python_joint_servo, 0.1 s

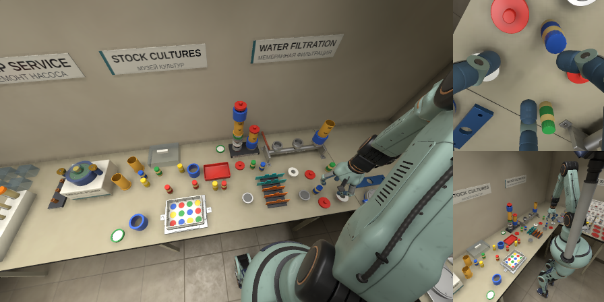R joints 46 30 124 11 22 -66, 269 -296 108, 1 0 -100, 99 16 1, 57, tips 0 -37 147, 32 18 147, -31 18 147. Torso joints 307. Base. Head -9 54. Camera 42 199 769, 58 -9 -81, -15 -99 0
arm.servo_j([0.810, 0.528, 2.160, 0.194, 0.385, -1.149])
arm.gripper.move(0.057)
arm.move_thumb(0.000, -0.037, 0.147)
arm.move_index(0.032, 0.018, 0.147)
arm.move_middle(-0.031, 0.018, 0.147)
torso.move(0.307)
base.move(0.000, 0.000, 0.000)
head.move(-0.150, 0.950)

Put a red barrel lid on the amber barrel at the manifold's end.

arm.servo_j([0.841, 0.590, 2.222, 0.265, 0.272, -1.518])
arm.move_index(0.032, 0.019, 0.147)
arm.move_middle(-0.032, 0.019, 0.147)
